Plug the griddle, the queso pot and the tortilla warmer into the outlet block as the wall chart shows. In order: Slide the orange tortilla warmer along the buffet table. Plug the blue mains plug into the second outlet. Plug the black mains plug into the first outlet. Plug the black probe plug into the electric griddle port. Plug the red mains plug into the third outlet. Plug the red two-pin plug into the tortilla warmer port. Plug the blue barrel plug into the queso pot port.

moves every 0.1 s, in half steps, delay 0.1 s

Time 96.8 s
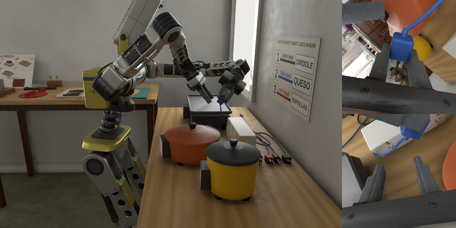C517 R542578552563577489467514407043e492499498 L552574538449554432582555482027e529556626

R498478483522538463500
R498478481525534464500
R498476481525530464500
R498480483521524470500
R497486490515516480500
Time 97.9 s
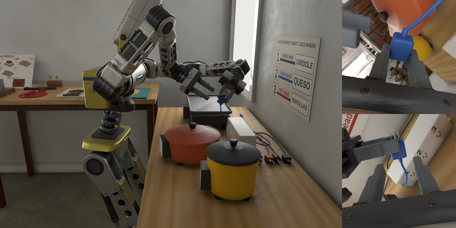C517 R541570546583551478449553432043e489495503 L552574538449554432582555482027e529556625

R510508497
R522518496502500499500
R535526494
R539528492
R538526491
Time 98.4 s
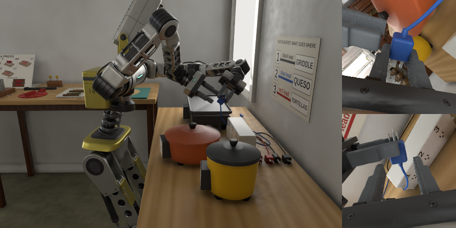C517 R548575544583551479449554433043e493499503 L552574538449554432582555482027e529556625

R531520491502500499500
R522512494
R510508497
hold
hold
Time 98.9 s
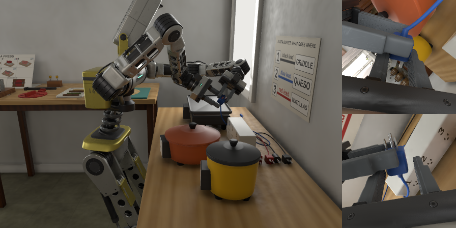C517 R553578543583551479450555433043e495502503 L552574538449554432582555482027e529556625

hold
R500498500500500500460
R500498500500500500460
R500500500500500500460
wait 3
L500500500500500500517
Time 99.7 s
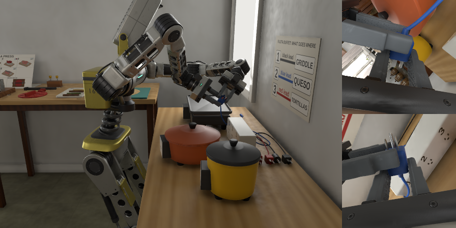C517 R553578543583551479450555433027e495501503 L552574538449554432582555482027e529556625

hold
hold
hold
L504496505
L510492511
R500500500497498504500 L518482523
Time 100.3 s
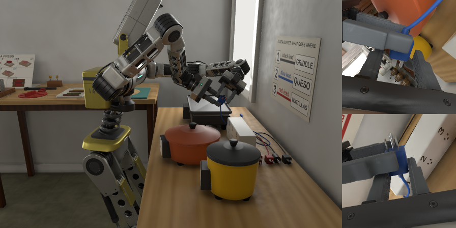C517 R553578543583551479449555433027e495501503 L552574539449554432582555482044e529556625

R499504498495496509500 L526472539
R496506495491490518500 L524468558
R494512492485480529500 L510470575
R490512489481472538500 L485480587
R488514490480468541500 L459492593
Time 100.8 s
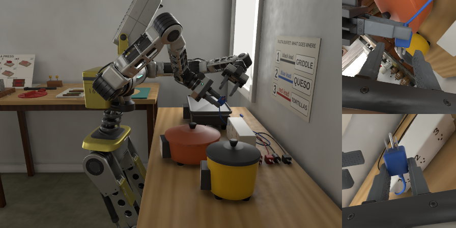C517 R552580542576563483449540423027e494500496 L557566554450554432582555482044e527553635

R487512491480466541500 L443504592500502500500
R489512492483462542500 L437508586
R489514492486460540500 L446508568
R489516492488458539500 L465506546
R492520493489458537500 L481502525
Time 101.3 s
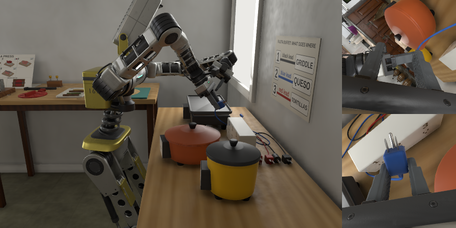C517 R549584539552585493470510405027e495504484 L543567575450554432582554482044e516557657

R497524493492458535500
R499524494494466529500 L498502501
R500520496496476520500
R499512498498486510500
hold
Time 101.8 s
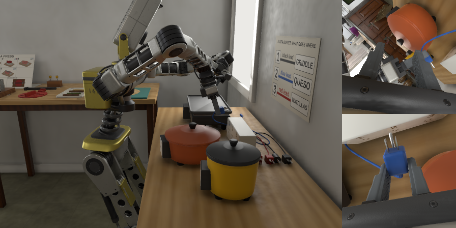C517 R548590538529596500498501400027e499512479 L541568577449554433582555482044e515557658

hold
R500500500
hold
R502506499500500504500
R506514499499500512500
R512528501500500522500
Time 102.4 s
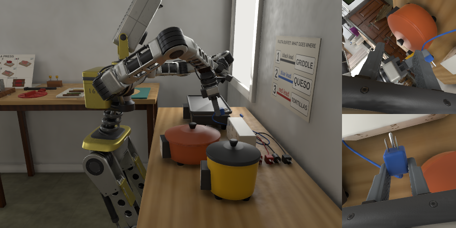C517 R548591538526596500499500400027e500514480 L541568577449554433582555482044e515557658

R515544499500498531500
R515550499499498530500
R509548500500500518500e521534521
R503544501
R500542500
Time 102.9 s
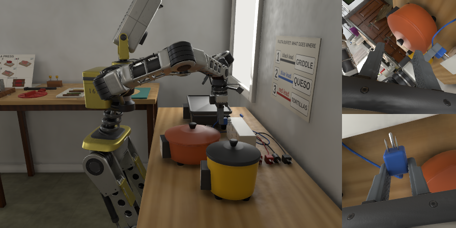C517 R551602538505600500499500400027e507525484 L541568577449554433582555482044e515557658

R501542497500500500500
R502542499
R500540500
R500540500
R500532500
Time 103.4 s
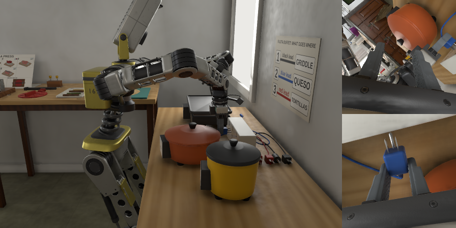C517 R551613538505600500500500400027e509531485 L541568577449554433582555482044e515557658

R500522500
R502512499
hold
hold
hold
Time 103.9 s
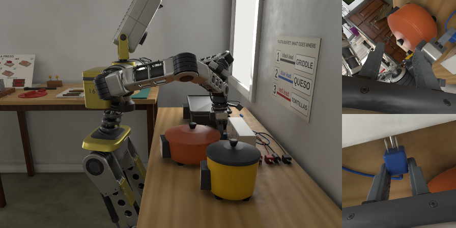C517 R552618538505600500499500400027e510532485 L541568577449554433582555482044e515557658

R505498502
R512498501
R516500501
R516500501
R513498500500500500500
hold
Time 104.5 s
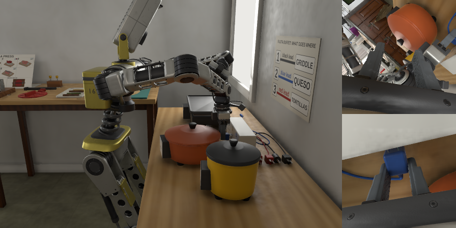C517 R555618538504600500499500400027e510534487 L541568577449554433582555482044e515557658

hold
R512500501500500496500
R520500499499500494500
R527500500
R529500499501500493500
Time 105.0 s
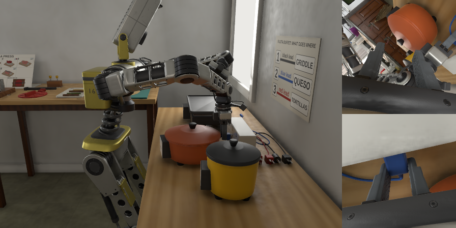C517 R556618538505600499499499400027e511535487 L541568577449554433582555482044e515557658

R529502499501500493500 L503500501
R529500499
R520500499500500496500
R509500500499500498500
R500500500500500500500
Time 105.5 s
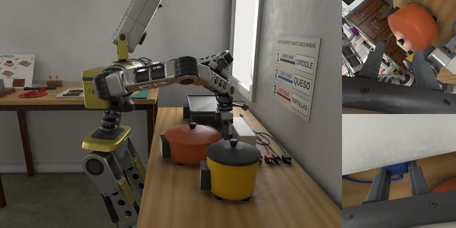C517 R558618538505600500499500400027e511536488 L541567577449554433582554482044e515557658

R496500500
R494500501
R493500499 L499500498
hold
hold
R493500499499500503517
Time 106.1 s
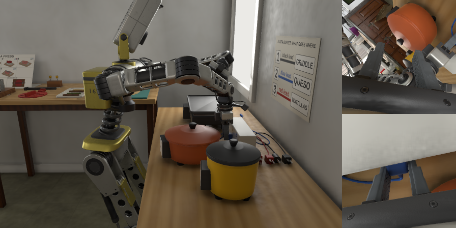C517 R558618538506600500499500400027e511535487 L541568577449554433582555482044e515557658

hold
hold
R500498500 L501500502
R503498501
R501490502
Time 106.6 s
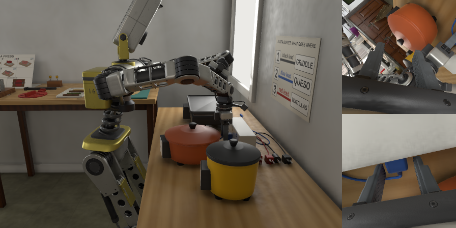C517 R557618538504600500499500400044e511535487 L541568577449554433582555482044e515557658

R500474500
R500444500501500497500e489462496
R500416500
R498394501
R496388502
